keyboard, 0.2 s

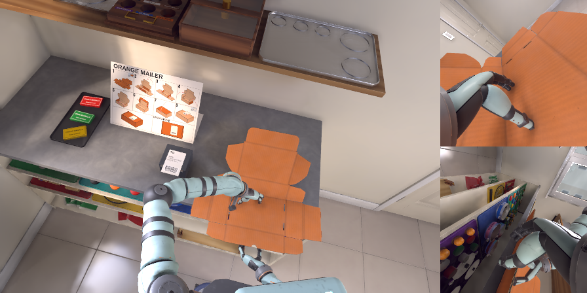R 228 1117 244, 23 50 83, -96 0 27, 45, tips 12 10 105, 18 68 105, 4 68 106. L 226 1093 423, 2 100 1, -99 2 -10, 76, tips 12 5 105, 18 -84 105, 4 -84 105. Base. Camera 1967, 8 84 54, 100 -9 0

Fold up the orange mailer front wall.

R> a1 r28 w5 k2 j1 x1 L> a1 s1 x1
